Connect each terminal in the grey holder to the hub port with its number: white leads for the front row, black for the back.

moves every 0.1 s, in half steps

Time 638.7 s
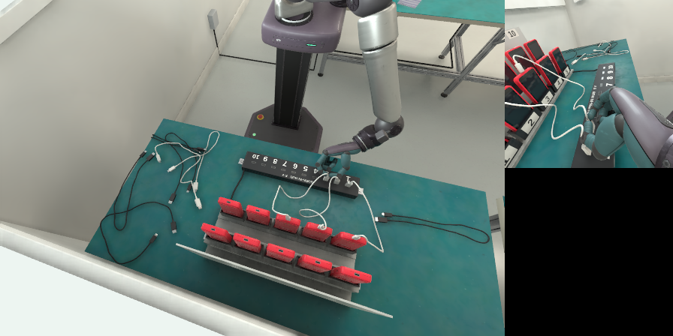C563 R549673328471563429408500538000t518537606i519556607m507543574r491540566l479539559e558570393

R498516503i500502501
R498520503
R499520502
R499520502t498499502i499502502
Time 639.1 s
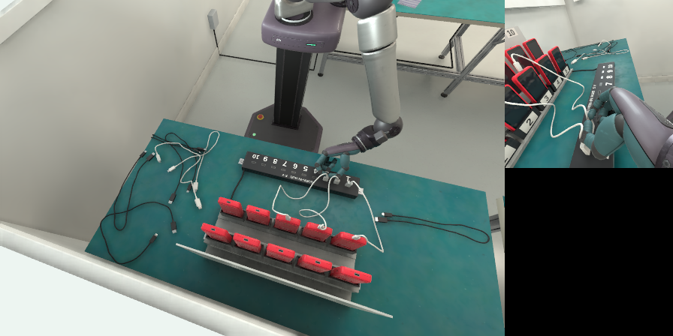C563 R549675328471563429408500538000t519538605i519556607m507543574r490540566l479539559e558571392

Rt497498502
Ri499502502
hold
Rt496498502i498503503
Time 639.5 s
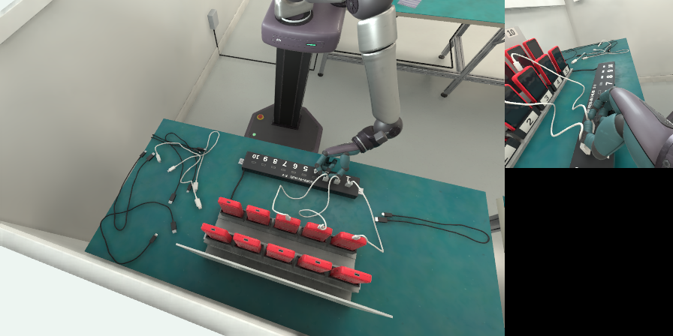C563 R549675328470563428408500538000t519538606i519556607m507543574r490540566l479539559e558572392

Rt496497502
Rt496497502
Rt496497502
R498510503i498504503
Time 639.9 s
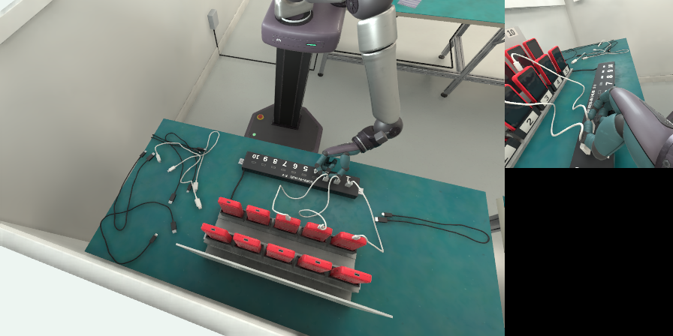C563 R549674328470563428408500538000t519538606i519556607m507543574r490540566l479539559e558572392

R499502502t495497502
R499492504t495490502i497511503
R506480522t495487504i497514503
R515468541t496486503i497512501
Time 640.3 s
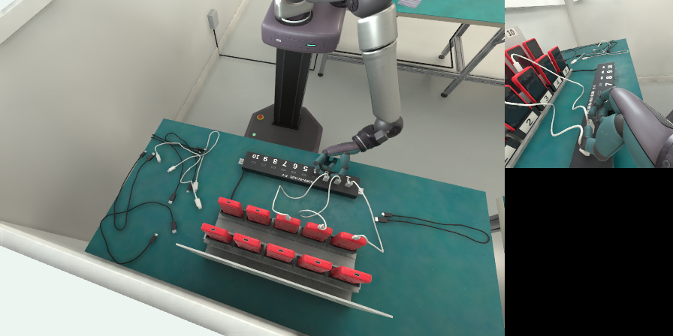C563 R549673329471564429408500538012t514528609i517568610m507543574r490540566l479539559e558571393

R523450559t500493500i500501498
R524440565t503502498i501496498
R518450553t504505498
hold
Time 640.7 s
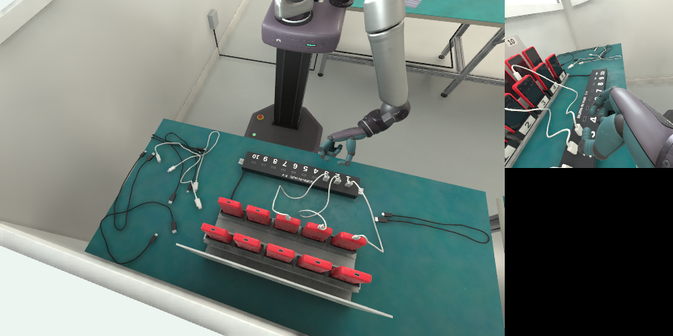C563 R553666337471564429407500538012t517528607i517566608m507543574r490540566l479539559e559562396

Ri500499500
hold
hold
hold
R501464508
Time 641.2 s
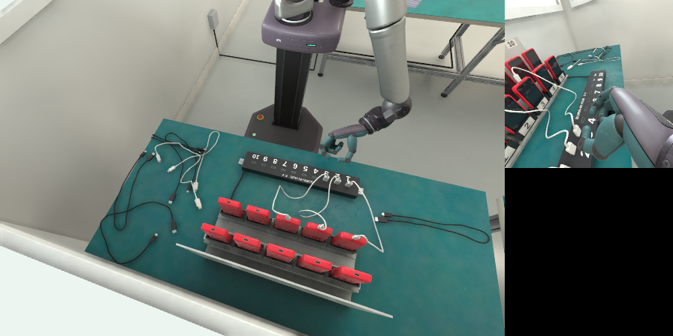C563 R553665338471564429408500538010t518529607i517565608m507543574r490540566l479539559e559561397

R502430514e491446528
R504398518e485424541
R504384518e480418547
R503380517e476420549
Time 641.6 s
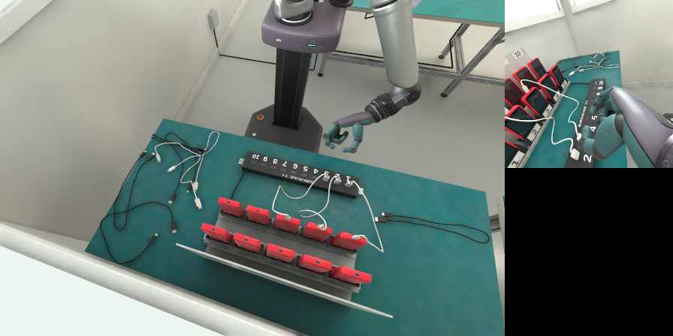C563 R554651340471564429407500538010t518529607i517565608m507543574r490540566l479539559e557551402

R502384514
R500414510
hold
hold
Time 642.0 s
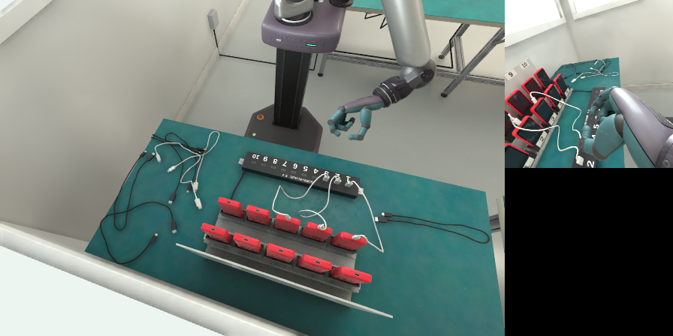C563 R554638342471564429408500538010t518529607i517565608m507543574r490540566l479539559e554542409

hold
hold
hold
B503498500
B510492500
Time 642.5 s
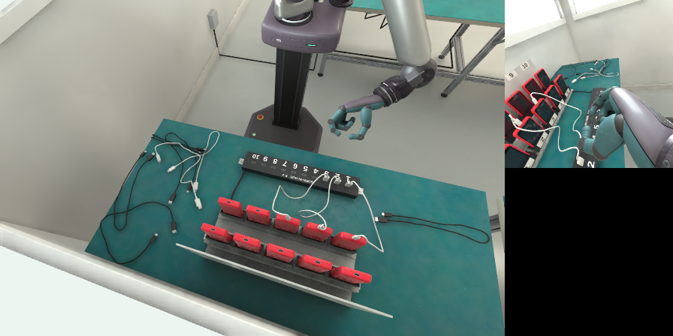C563 R554638341471564429408500538010t518529607i517565608m507543574r490540566l479539559e553542409

B520484500
B531476500
B540470500
B547464500
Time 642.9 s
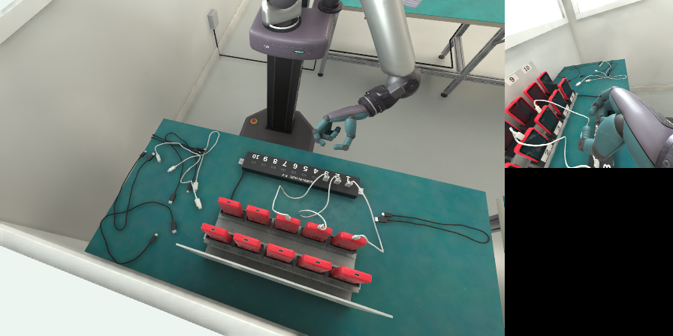C563 R540638331471564429408500538010t518529607i517565608m507543574r490540566l479539559e542541400

B551461500
B553459500
B552460500
B549462500
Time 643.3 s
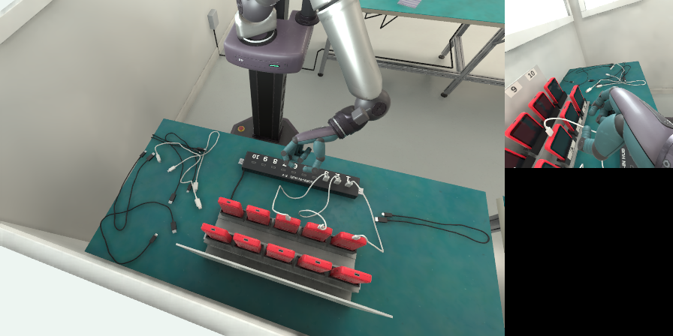C563 R518638315471564429408500538010t518529607i517565608m507543574r490540566l479539559e520542385

B544466500
B536472500
B527479500
B516487500
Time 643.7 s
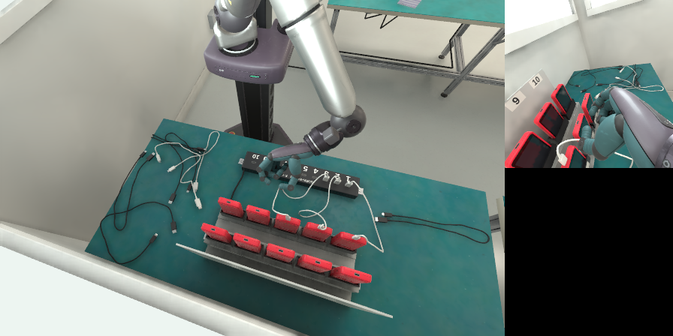C563 R504638305471564429408500538010t518529607i517565608m507543574r490540566l479539559e504542373

hold
hold
hold
hold
